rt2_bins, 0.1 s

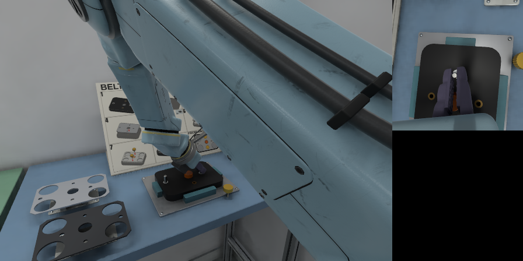R 605 -89 47, 17 -62 -76, -96 -26 0, 6. Base. Camera 135 170 361, 83 -43 -34, -46 -89 1

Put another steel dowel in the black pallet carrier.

0 128 128 128 128 128 128 187 128 128 128
